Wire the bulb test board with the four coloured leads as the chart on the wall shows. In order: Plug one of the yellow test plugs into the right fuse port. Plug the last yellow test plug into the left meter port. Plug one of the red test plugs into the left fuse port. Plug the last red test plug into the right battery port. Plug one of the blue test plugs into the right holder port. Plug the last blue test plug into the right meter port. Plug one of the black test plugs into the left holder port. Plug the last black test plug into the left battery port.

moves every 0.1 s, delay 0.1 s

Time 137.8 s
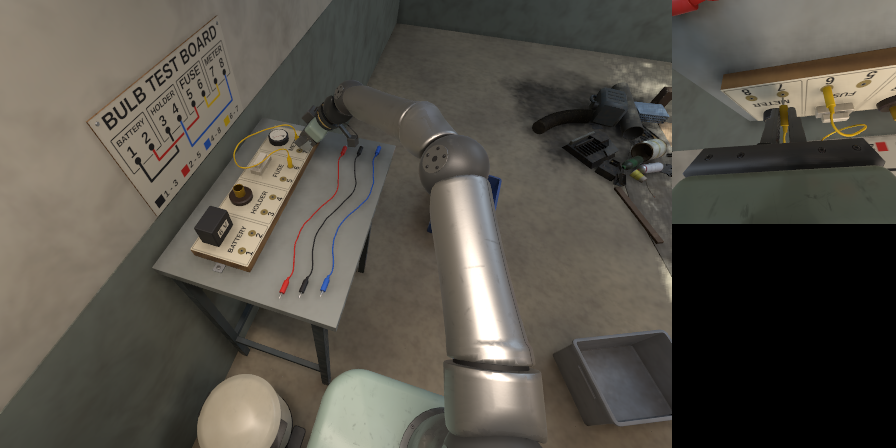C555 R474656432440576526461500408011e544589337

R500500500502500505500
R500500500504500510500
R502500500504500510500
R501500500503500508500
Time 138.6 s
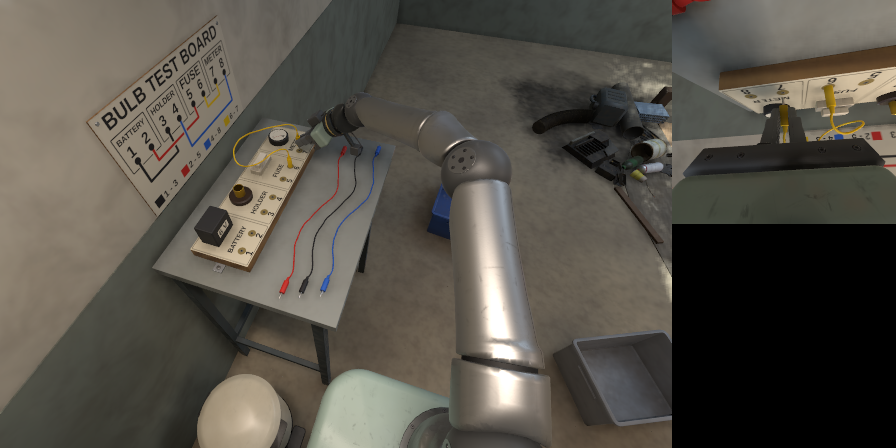C555 R475656432430565530460500408011e554591337

hold
R500502499500500501500
R500503499
R500505500
R500505500
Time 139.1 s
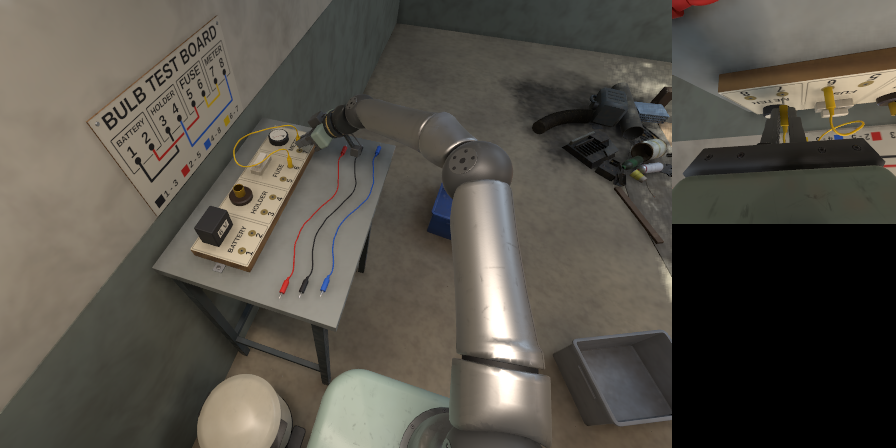C555 R475657432430565530460500408011e554592337

R500506500
R500505500
R500506499
R500507499
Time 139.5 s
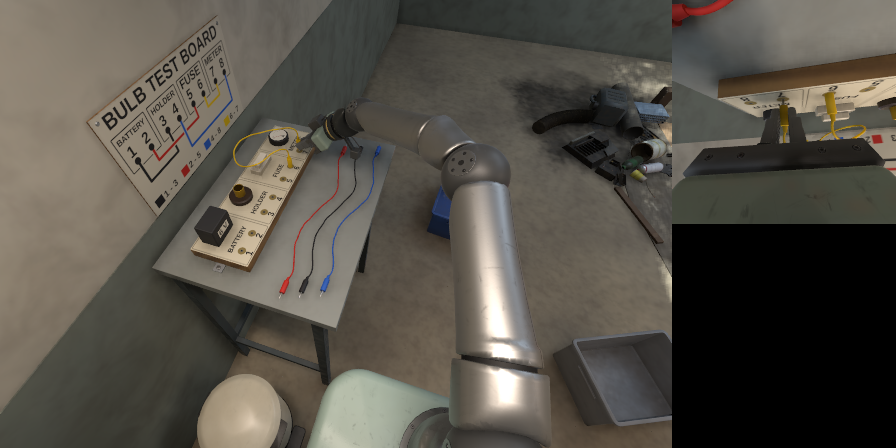C555 R475659432430564530460500408011e554593337

R500508499500500500500
R500500500
hold
hold
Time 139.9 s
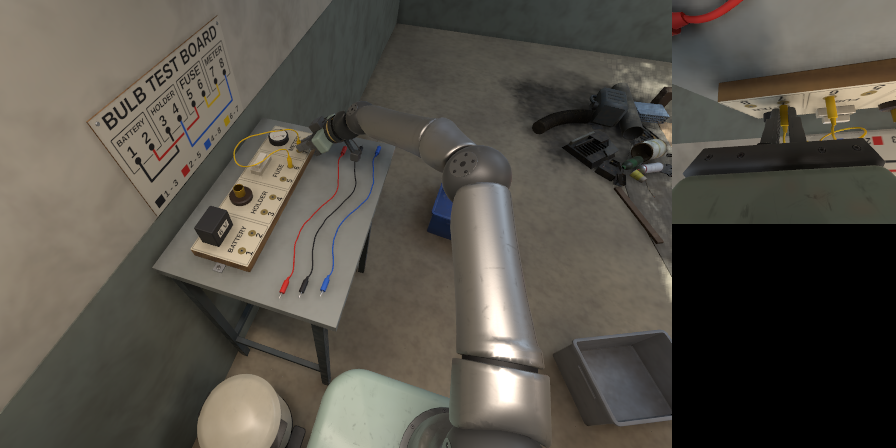C555 R475660432429564531460500408011e555594338

hold
hold
hold
R500499500500500500511
hold
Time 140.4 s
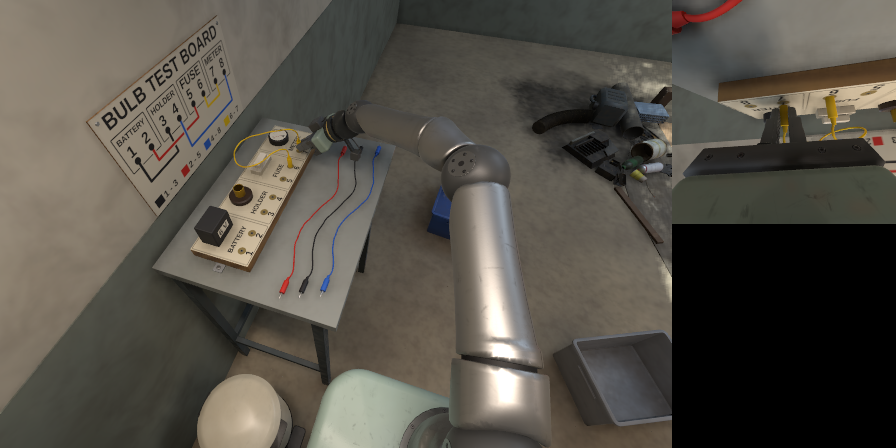C555 R475660432430564530460500408016e554594338

R500500500
R499501500498500496500
R498501500496500491500
R498500500496500490500
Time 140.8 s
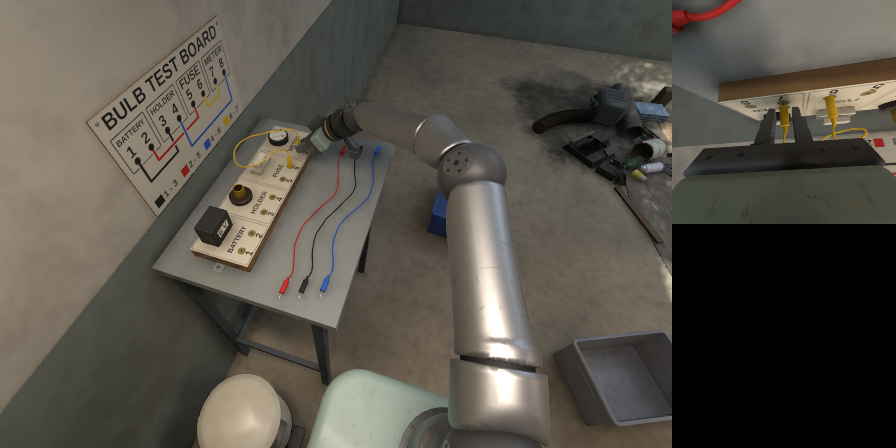C555 R474660432433568529460500408022e552593338

R499500500496500491500
R500500500498500493500
hold
hold
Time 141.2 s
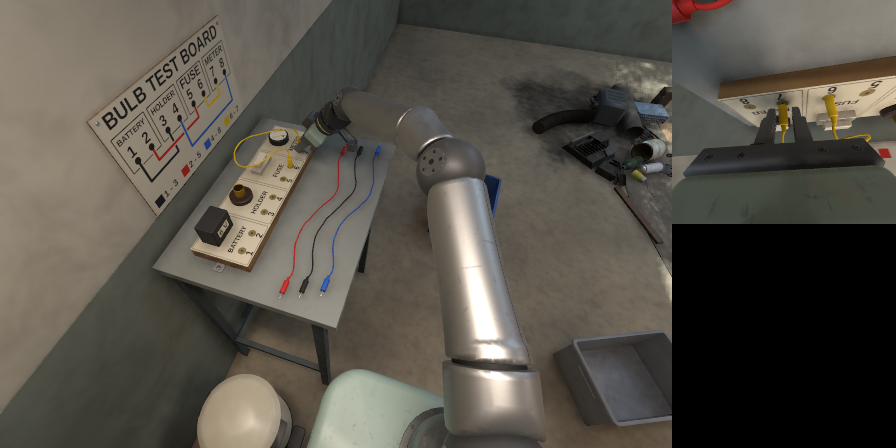C555 R474660432441577526460501408022e544591337

R500500501499500500478
hold
R500501500500500500500
hold
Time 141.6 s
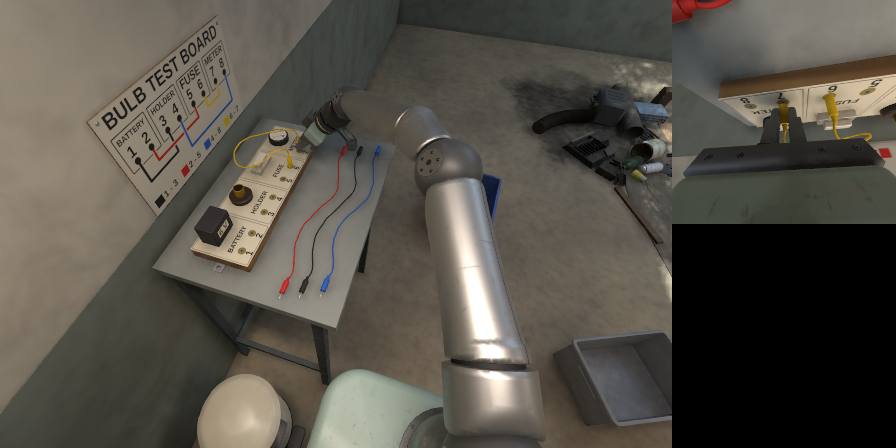C555 R474660432441577525460500408012e543591337

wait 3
R500502499
R500504499
R500506499
R500508499
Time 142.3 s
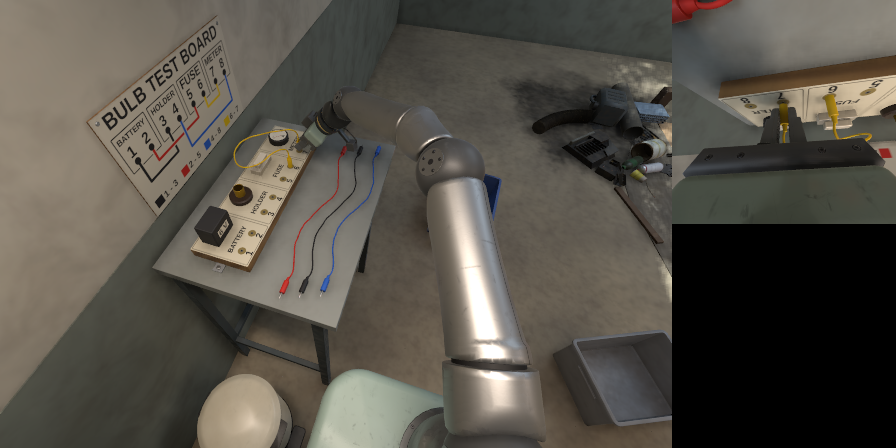C555 R474660433441576526460501408011e543591338

R500510499
R499512499
R499513499
R500513499
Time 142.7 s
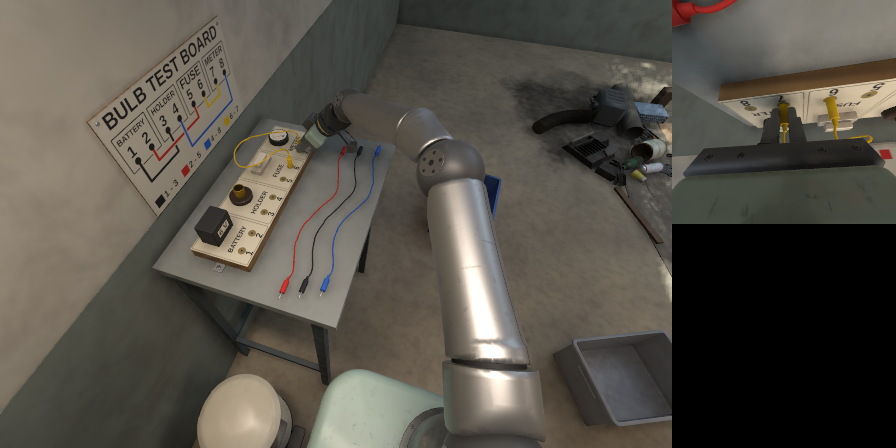C555 R474661433441576526460501408011e544592338

R500516499
R499518499
R500502501499500499500
R500501500
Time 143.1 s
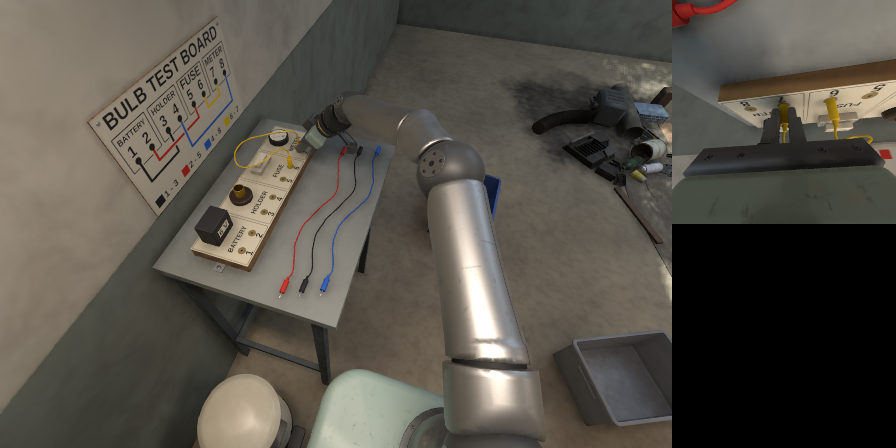C555 R474661433440575527460501408011e544592338

hold
hold
hold
hold
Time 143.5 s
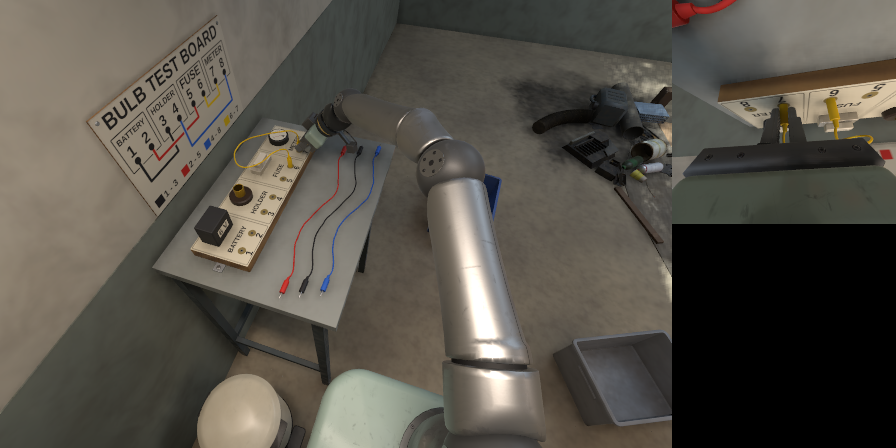C555 R474661433440576526460500408011e544592338

R500500499499500499500
hold
R500499499
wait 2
R500499499500500500517
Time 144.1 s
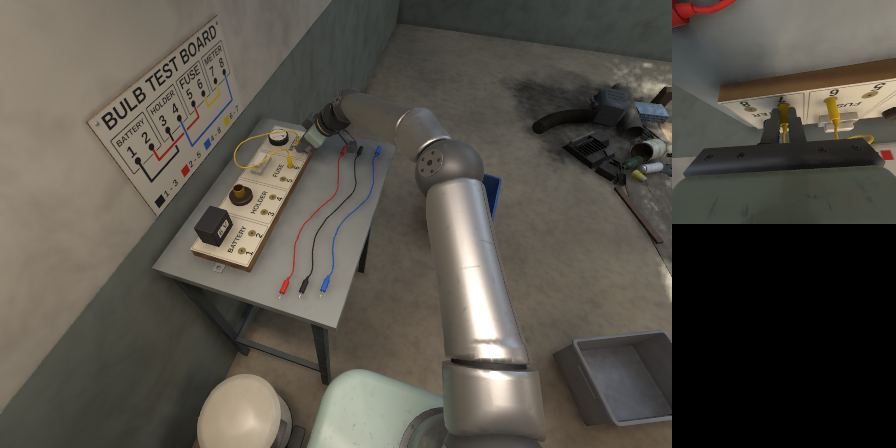C555 R474661432441576526460500408011e543591337

hold
hold
hold
R503496499
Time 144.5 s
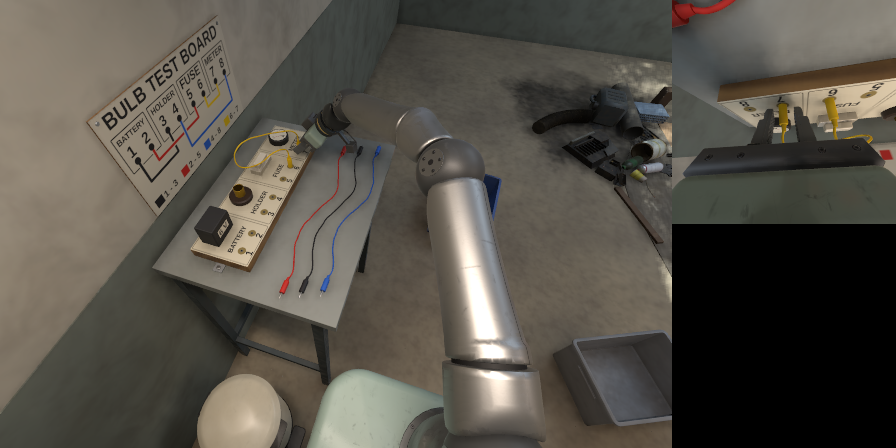C555 R474661432441576526460500408028e544591337

R507488497
R512477495501498498500
R515469494502495494500
R515468494504492491500
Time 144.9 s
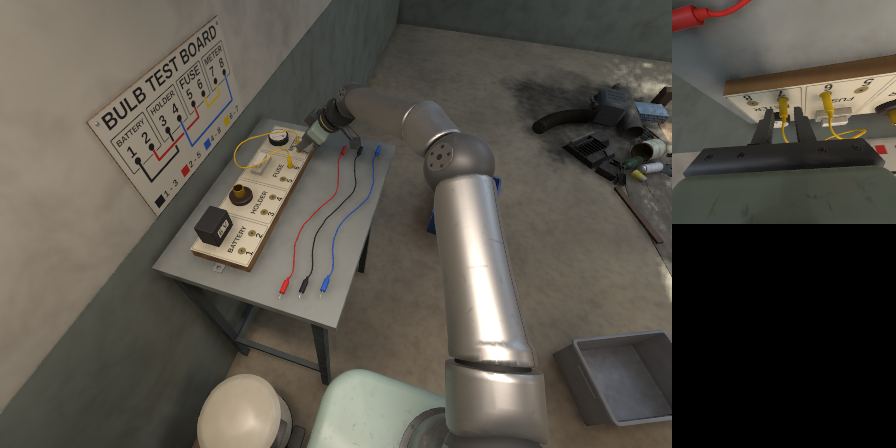C555 R477656431442577526461501408028e546586336

R512475495505490488500
R510481497505490487500
R508482498506489487500
R508483498506489487500
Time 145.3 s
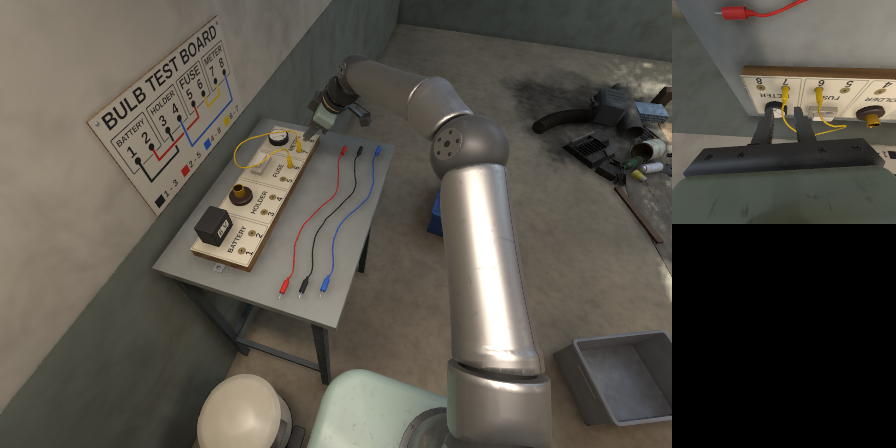C555 R483644429452584524475513404028e545577333

R507484499506490486500
R508485500506490486500
R507487499506489487500
R508489499506489487500
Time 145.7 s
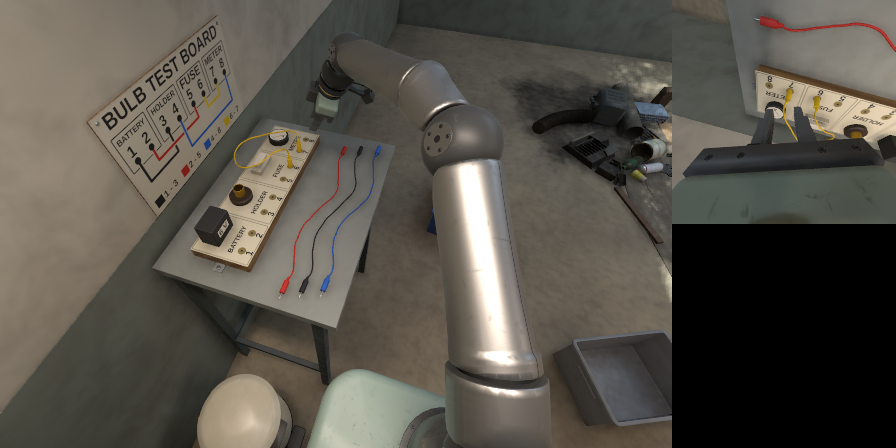C555 R486636428466591526495526403028e540572330

R507490499506489487500
R507492500506489487503
R508494500506490487500
R507495500506490487500
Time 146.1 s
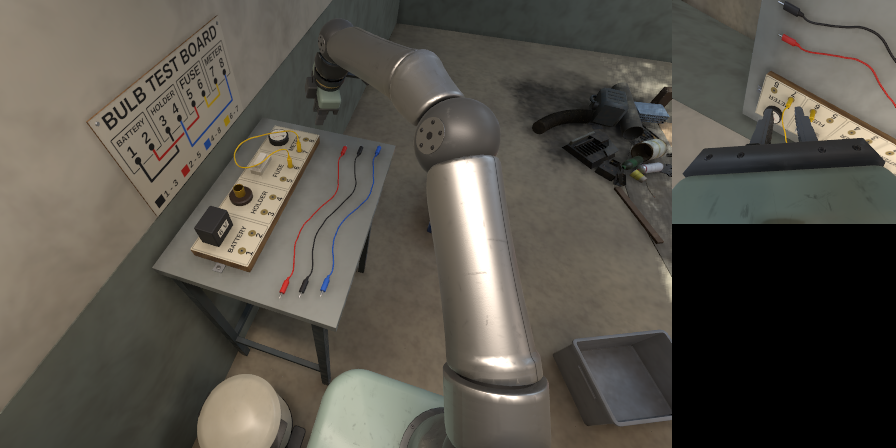C555 R490632428480593530518533407031e537568328

R508495501506489486500
R508498501506489486503
R507500501506490487500
R508501501506490487500
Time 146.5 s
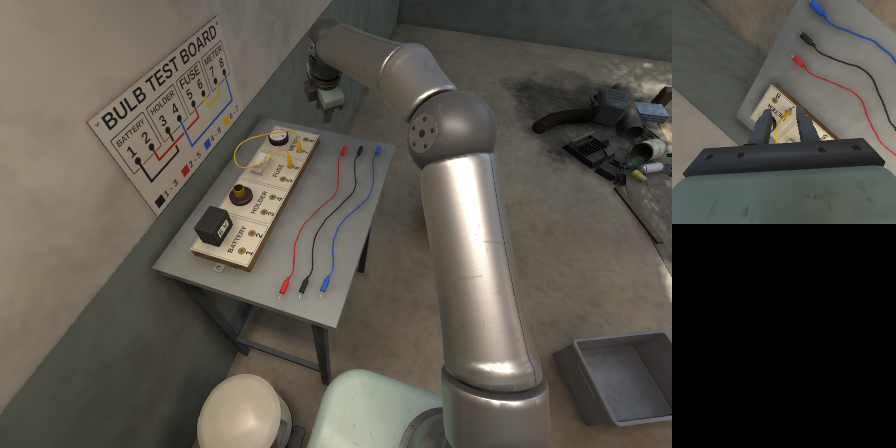C555 R493630428494593536540535416034e534564325

R508503501506489487500
R508505501506489487500
R508507501506489487500
R507508502506490487500
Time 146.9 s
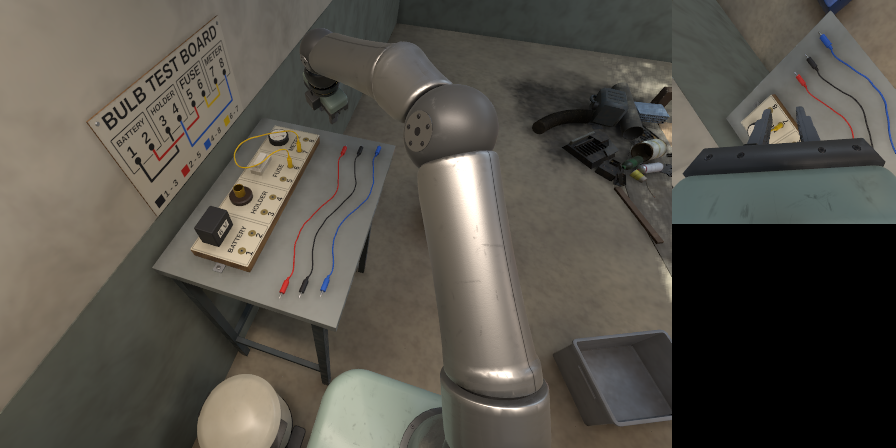C555 R497631429506589545560533427034e532560323

R507509502506490487500
R507512501506489487500
R508514502506489487500
R507514502506490487500
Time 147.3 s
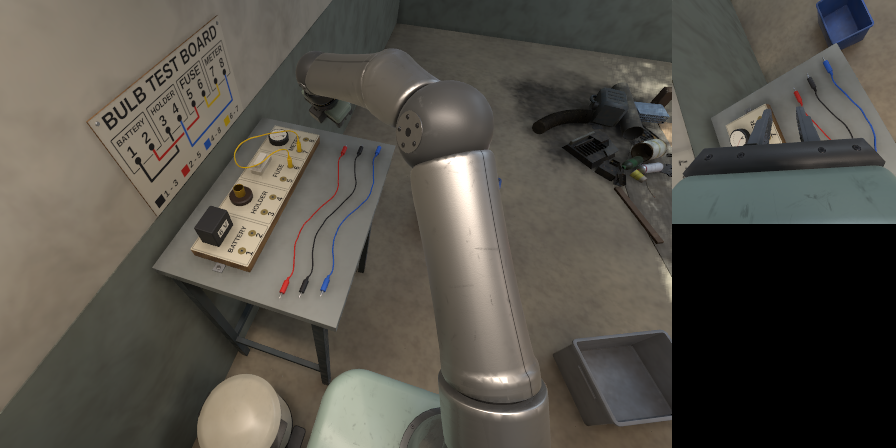C555 R500636429515582555577524442034e529558321

R506516503507490487500
R505518503507489487500
R506520504506489487500
R506523505505490488500
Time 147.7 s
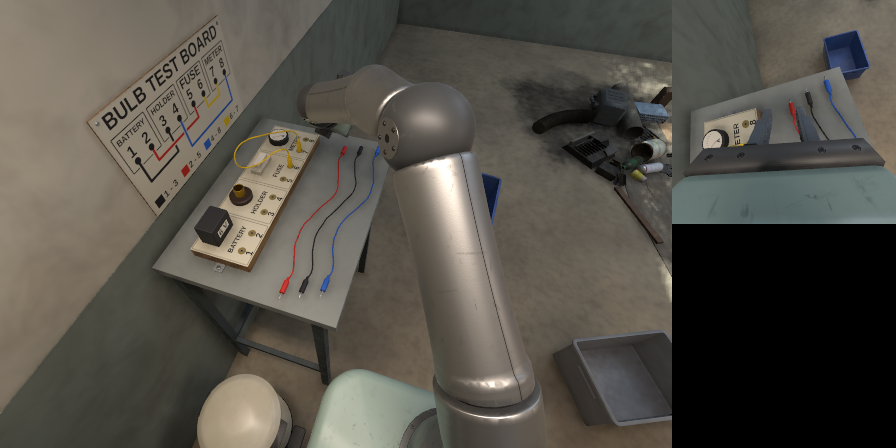C555 R503643431521573565590512457034e523558319

R505526506505492489500
R504526505504495493500
R502520504502498497500
R502512503
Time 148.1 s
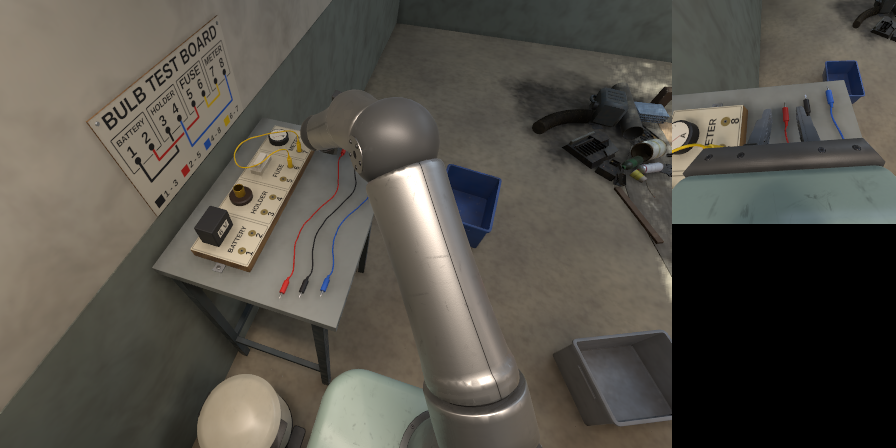C555 R505654433523564573595500469034e516564321

hold
hold
hold
R500500500
